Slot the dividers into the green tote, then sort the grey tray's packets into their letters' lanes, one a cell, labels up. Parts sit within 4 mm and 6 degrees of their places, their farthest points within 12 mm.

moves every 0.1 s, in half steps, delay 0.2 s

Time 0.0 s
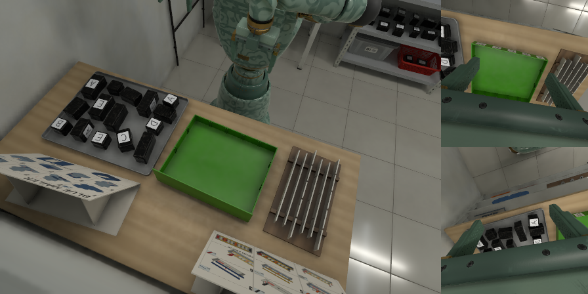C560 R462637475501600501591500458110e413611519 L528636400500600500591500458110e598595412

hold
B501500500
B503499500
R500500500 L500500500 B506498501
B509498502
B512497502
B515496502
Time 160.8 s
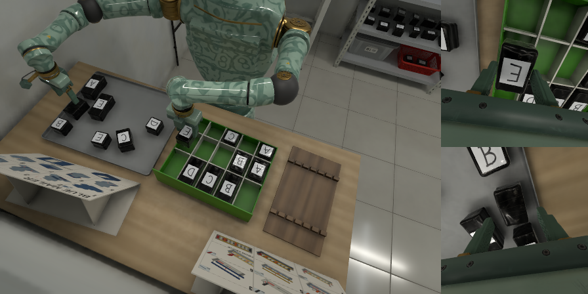C560 R356696412500600500412500547072e380646479 L475692372500600500591500458056e548630370

hold
hold
R503506501500498500500 L503508501
R505518502500496500500 L504518503501498502500
R505534502500494500500 L504534503
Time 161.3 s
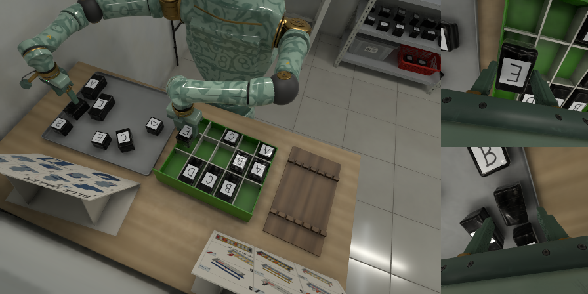C560 R356697412500600500412500547072e381647479 L476692372500600500591500458056e548630370

R508546503500492500500 L503548501
R507550501 L503552501
R503546501 L501548502
R501534502 L501536502
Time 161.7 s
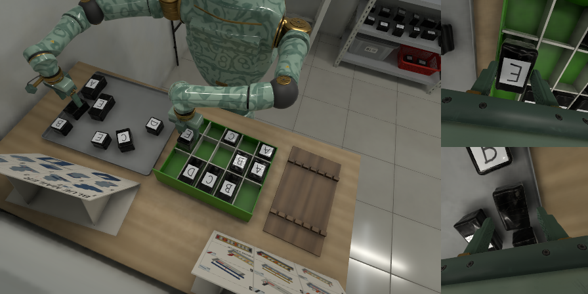C560 R357704412500600500410500543072e381650480 L476700372500600501591501459056e548636369

R501522502500500500497 L501522502500500500505
R501510502 L501508502
R503502501500500500497
hold
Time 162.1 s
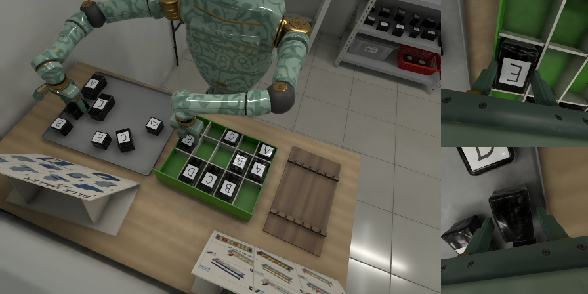C560 R357711412500600500409500543069e381652479 L476707372500600501591501459061e548639369

R501498502500500500497
hold
R500500500500500500497
R500500500
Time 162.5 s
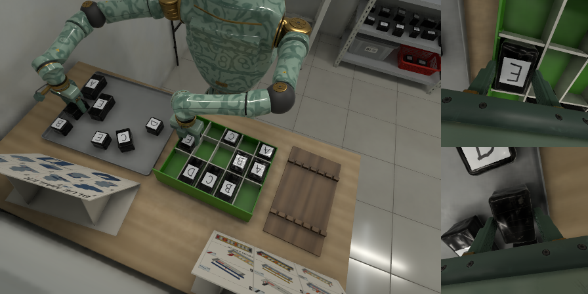C560 R357711412500600501410500543063e381652479 L476707372500600501591501459061e548639369

R501498502500500500497
R501498502
R500498500498500501497
hold
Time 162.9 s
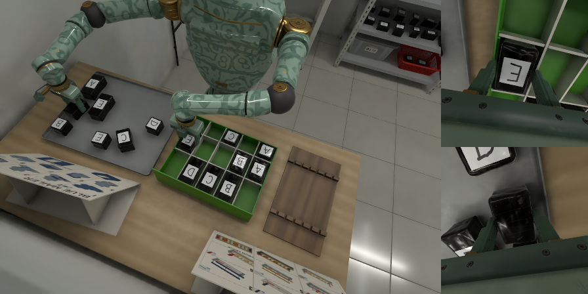C560 R357711412500600501410500543057e381652479 L476707372500600501591501459061e548639369

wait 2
R501500502500500500497
hold
R501498502
R500486500 L501490502
R500470500 L500476500
R500442500 L500452500503500505500
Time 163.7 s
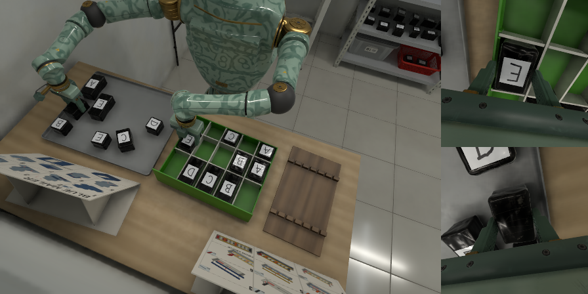C560 R357711412500600500410500543056e381652480 L476707372500600501591501459061e548639369

R506422499499500498500 L500436500504500513500
R535420490496500487500 L498444501512498530500
R565434478490498474500 L494458501519498544507
R593454466485498465500 L493466499523498551500
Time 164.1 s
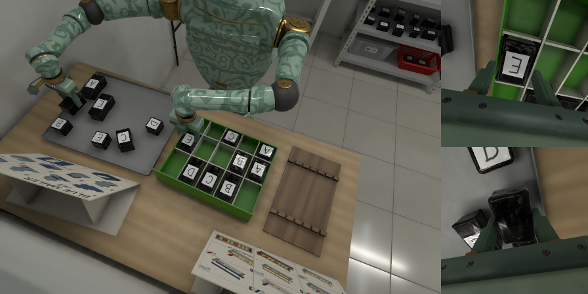C560 R360697411504600499410504543056e380647480 L476696372489599505590512459061e554635367

R609470463484498457500 L493466499522498554500
R615476462482498453500 L493464499522498554500
R615476462482500453500 L494464501522498554500
R615474462480500454500 L494462501524498555500
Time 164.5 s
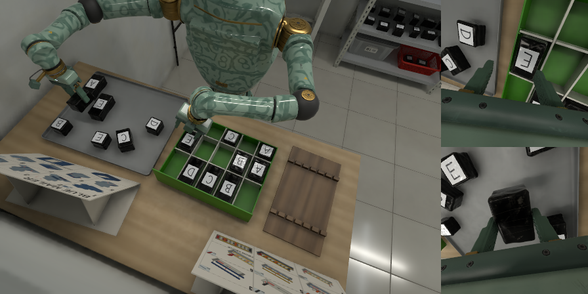C560 R378690405528595489413530540056e381649479 L474689372457589518581546464068e572647366

R615474462479498452500 L496462500524500555500
R613472463479498452500 L495460498522500554500
R612472461481500451500 L496460500522500554500
R611472462481500451500e509538491 L497458499524500555500
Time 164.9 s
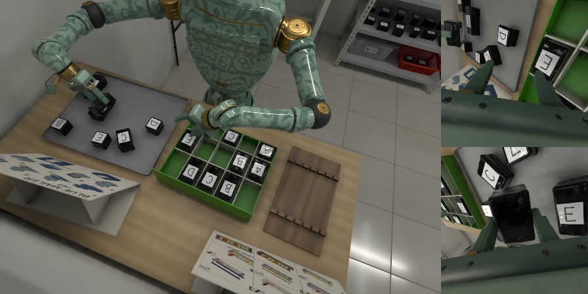C560 R404684396560576476430564531056e382655478 L473680371424558531553582477068e585661369

R611470464479500452500 L499458498523500553500
R610468465479500452500 L499460498523500551500
R609468463479500452500 L500462500520500546500
R607468464480500454500 L502472499517500534500
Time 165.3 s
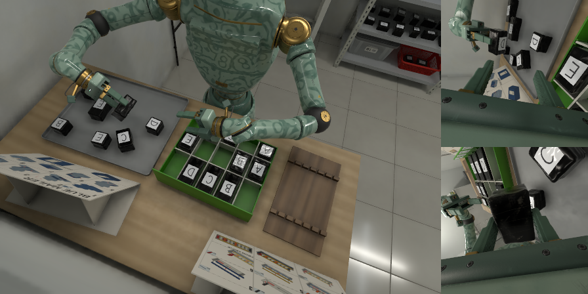C560 R427678388581549468455587520056e384664476 L473671370409520537518598492068e589676376

R605468465480502454500 L500482500510500522500
R598468468481502456500 L500492500505500511500
R586472472484502461500
R563480478488500470500
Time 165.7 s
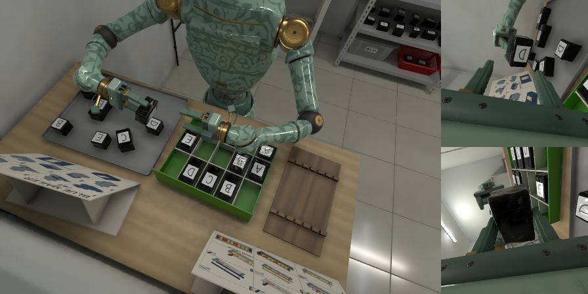C560 R449671380592517463485599506056e391677470 L473667370407501537501600500068e588684380

R540486487493500481500
R520492495497500490500
R506498499498502496500
hold
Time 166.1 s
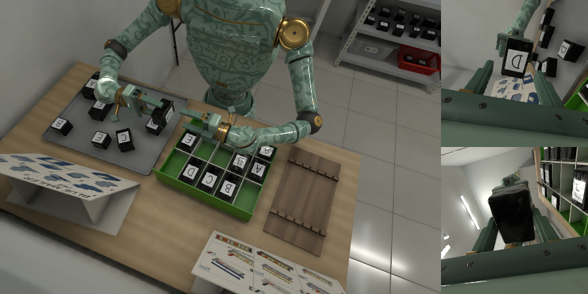C560 R458668377593501463499600501056e396685466 L473667370407501537501600500068e588684380

L499498503
L499498503500500500528
L501498502508500498500
R501498502 L501500502519500493500
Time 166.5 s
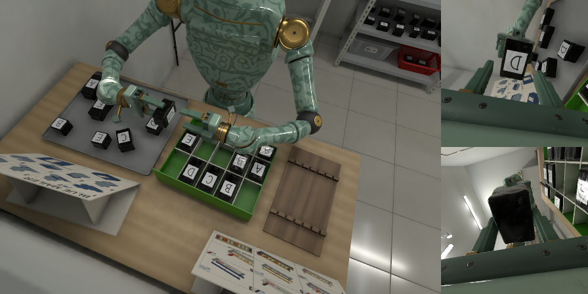C560 R458669377593500462500600500056e396685466 L473667370407501537501600500068e588684380

L500500500537498484500
L498500501554498478500
L498498501565500473500
L498500501573500471500
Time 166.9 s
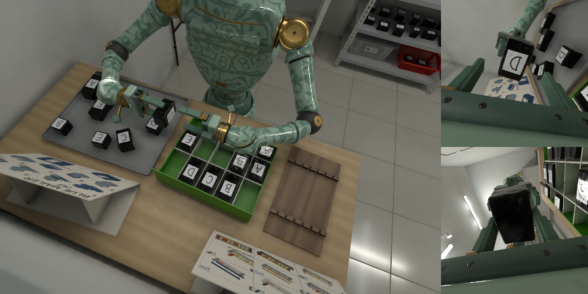C560 R458668377593500462500600500056e396685467 L473667370407500537510596525096e588683380

L498500501576498470500
L498500501575498471500
L498498501575500471500
L498500501576500468500
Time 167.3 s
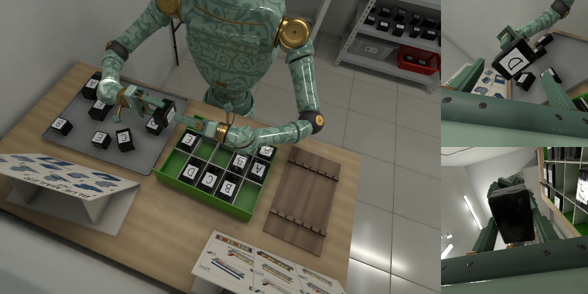C560 R458669377593500462500600500056e396685467 L472667370407500537526571566096e589681378

L498498501576498468500
L495500503571498472500
L472500511549500481500
L450500520526500490500
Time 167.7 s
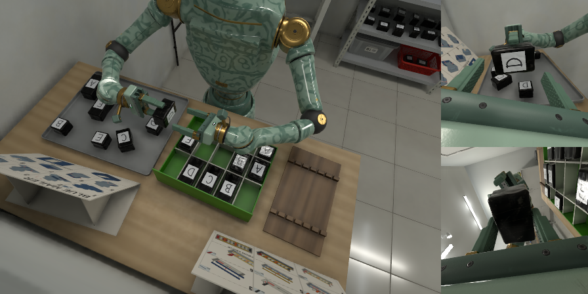C560 R458669377593500462500600500056e396685467 L472667370407500537537512592096e589677377

L451498519
L469500515502500499497
L486498509
L495498504498500501497
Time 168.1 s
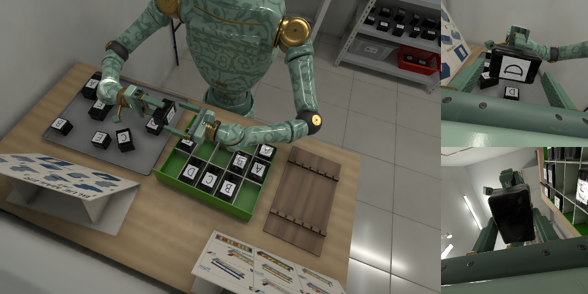C560 R458669377593500462500600500056e396685467 L463667373407500538538499593093e582677375

hold
L501498502500500500497
hold
L500500500500500500497
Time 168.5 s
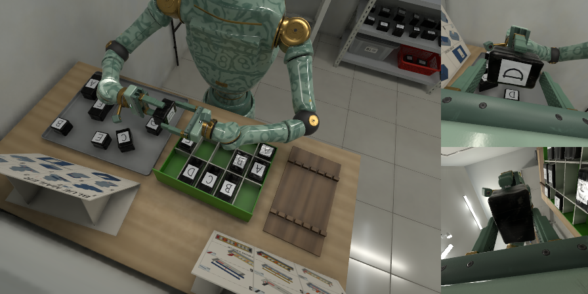C560 R458669377593500462500600500056e396685467 L462667374407500538538500593087e582677375

hold
L501500502500500500497
hold
hold
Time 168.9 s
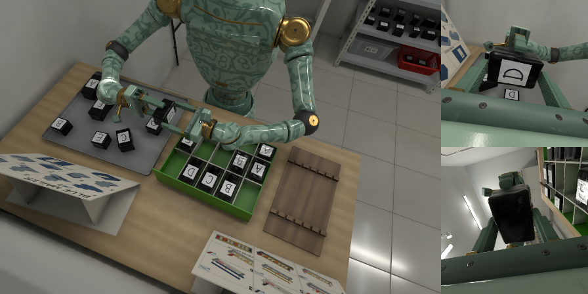C560 R458669377593500462500600500056e396685467 L462667374407500538538500593084e582677375

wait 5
R500498500500500500516
hold
hold
hold
R499500503 L502496499
